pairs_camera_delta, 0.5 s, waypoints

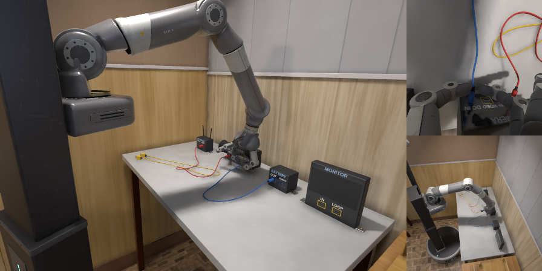R 173 134 1030, -18 88 44, -63 -45 63, 15, tips 0 -20 157, 30 124 157, 0 18 160, -30 123 159. Base. Camera 462, 2 -96 -27

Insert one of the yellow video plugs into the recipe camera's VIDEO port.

position x=-15 y=-18 z=-10 rotation rx=-0.1 ry=+0.3 rz=+0.3 grip=-8 thumb thumb_x=+0 thumb_y=+4 thumb_z=-1 index index_x=+0 index_y=+0 index_z=+1 middle middle_x=+0 middle_y=-6 middle_z=-2 ring ring_x=+0 ring_y=+1 ring_z=-1 | base forward=+0 left=+0 turn_left=+0.0
